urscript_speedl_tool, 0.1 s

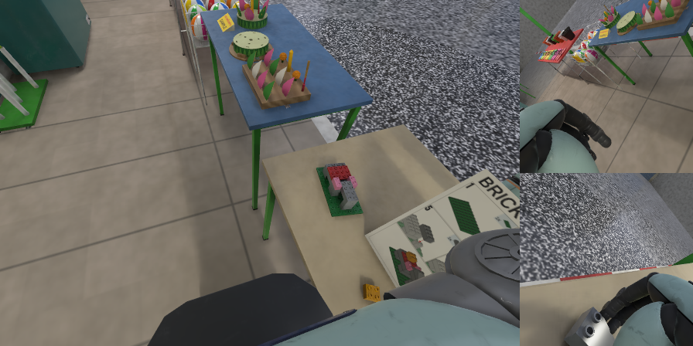R 678 583 184, 0 100 0, 73 0 -68, 26, tips 13 19 104, 17 58 105, 3 58 105. L -464 197 88, 0 100 0, 0 0 -100, 28, tips 13 -11 104, 13 -67 105, 5 -37 62. Base. Camera 607, 2 83 56, 100 -3 0

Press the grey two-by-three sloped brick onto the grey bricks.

speedl(in_tool([0.165, -0.226, -0.046, 0.00, -0.01, -0.33]), a=5) # right
rq_move(220) # right
set_thumb([0.000, 0.000, 0.000]) # right
set_index([0.000, 0.000, 0.000]) # right
set_middle([0.000, 0.000, 0.000]) # right
speedl(in_tool([0.000, 0.000, 0.000, 0.00, 0.00, 0.00]), a=5) # left
rq_move(166) # left
set_thumb([0.000, 0.000, 0.000]) # left
set_index([0.000, 0.000, 0.000]) # left
set_middle([0.000, 0.000, 0.000]) # left
set_base([0.000, 0.000, 0.00])
